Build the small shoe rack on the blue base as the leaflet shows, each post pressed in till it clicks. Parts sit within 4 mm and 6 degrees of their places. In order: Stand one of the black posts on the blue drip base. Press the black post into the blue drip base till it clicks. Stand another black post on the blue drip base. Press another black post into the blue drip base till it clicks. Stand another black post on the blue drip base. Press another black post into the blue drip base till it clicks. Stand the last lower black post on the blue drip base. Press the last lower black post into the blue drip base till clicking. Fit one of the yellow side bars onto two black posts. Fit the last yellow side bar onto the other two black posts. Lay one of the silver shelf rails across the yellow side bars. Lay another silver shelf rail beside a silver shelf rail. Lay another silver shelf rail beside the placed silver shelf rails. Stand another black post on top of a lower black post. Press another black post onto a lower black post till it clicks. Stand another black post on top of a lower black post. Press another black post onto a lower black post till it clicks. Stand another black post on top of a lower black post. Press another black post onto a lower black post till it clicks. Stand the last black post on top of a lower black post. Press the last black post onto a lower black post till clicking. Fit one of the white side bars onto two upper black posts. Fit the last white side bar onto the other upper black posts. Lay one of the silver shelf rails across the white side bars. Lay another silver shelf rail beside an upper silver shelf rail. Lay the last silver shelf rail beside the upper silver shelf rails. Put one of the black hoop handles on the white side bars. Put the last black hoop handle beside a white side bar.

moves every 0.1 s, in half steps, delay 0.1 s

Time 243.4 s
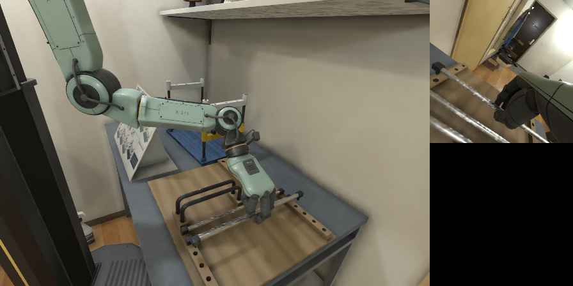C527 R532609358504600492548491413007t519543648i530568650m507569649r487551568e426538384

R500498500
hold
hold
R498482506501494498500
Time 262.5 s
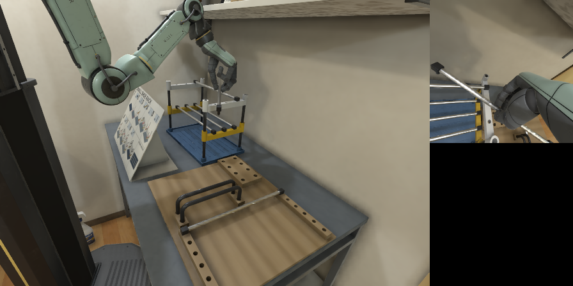C527 R506548459494599510600506498007t519542648i531568650m508568650r486552568e427536400

R461498599497470501500
R461502601496468500500
R461506599496466500500
R465512591496466500500
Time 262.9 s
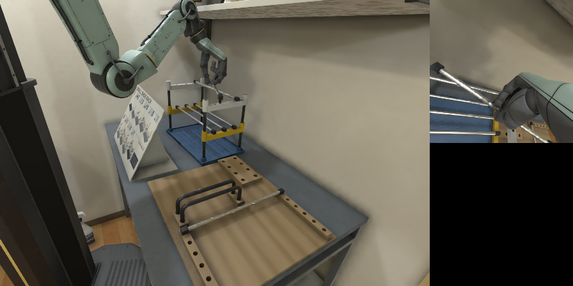C527 R496547484492600504597506524007t519542648i531568650m508568650r486552568e430533411

R469516582496466500500
R478522565496470500500
R491524542496474500500
R499522523498480499500
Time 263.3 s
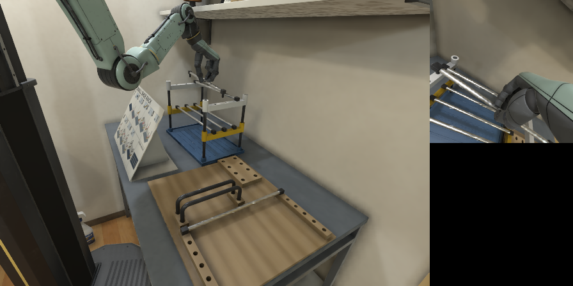C527 R490551500492600497588508546007t519542648i531568650m508568650r486552568e431531418

R504518511500488500500
R504510502
hold
hold
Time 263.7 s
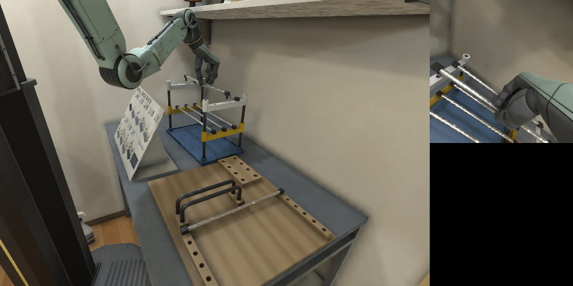C527 R491554502492600496584509553007t519542648i531568650m508568650r486552568e431531418

hold
R500504500
R500508500498500499500
R499510502497500501500
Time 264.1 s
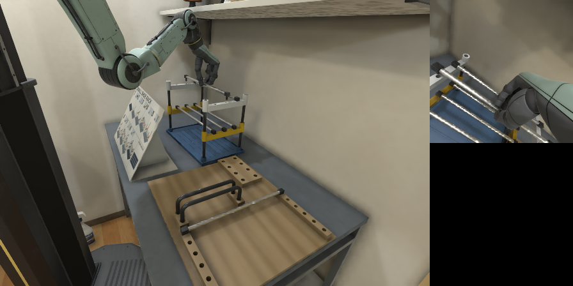C527 R491555502493600495584509553007t519542648i531568650m508568650r486552568e431531418

R499508502
R500504500
hold
hold
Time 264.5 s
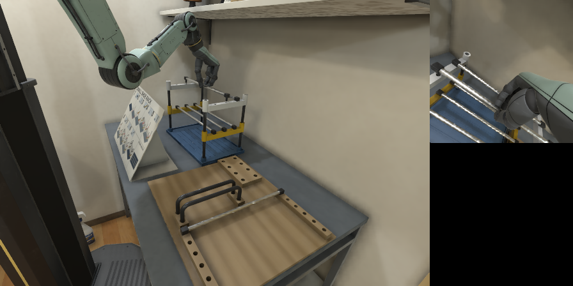C527 R490557502492600495584510553007t519542648i531568650m508568650r486552568e431531418

hold
R500500500
R500502500
R500506500
R500508500
R500506500
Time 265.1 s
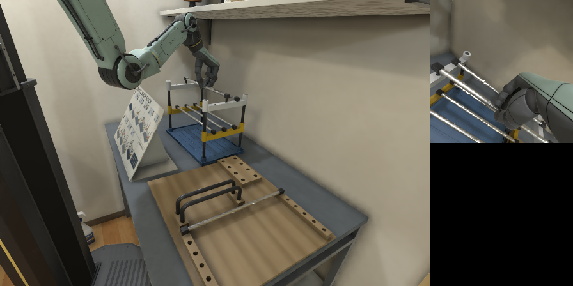C527 R490558502492600495584510553007t519542648i531568650m508568650r486552568e431531417

R500506500
R500506500
hold
hold
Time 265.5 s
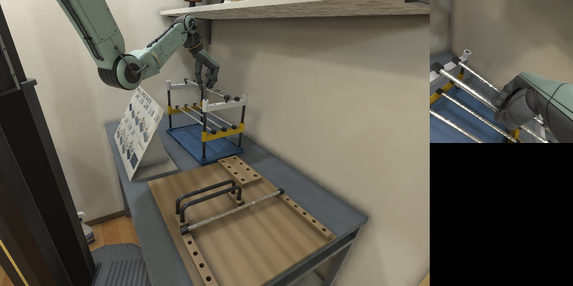C527 R490559502492600495584510553007t519542648i531568650m508568650r486552568e431531417

hold
R500500500
R500504500
R498508499
R498508499
R500508500
